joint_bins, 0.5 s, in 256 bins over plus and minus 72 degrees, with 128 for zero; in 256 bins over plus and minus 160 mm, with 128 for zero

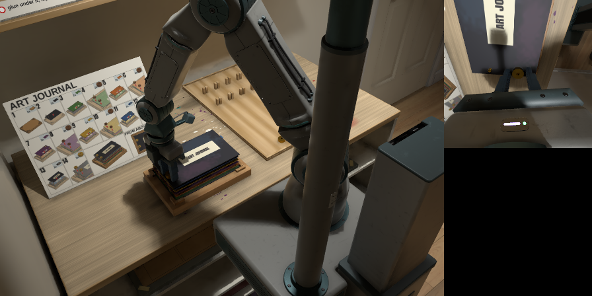R joints -42 25 -10 126 8 30 -73, 389 219 102, -1 -1 -100, -99 -17 1, 33. Torso joints 555. Base. Camera -355 493 863, 64 -39 -66, -56 -83 -5

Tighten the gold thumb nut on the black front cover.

149 128 152 128 107 127 47 77 128 128 128 128
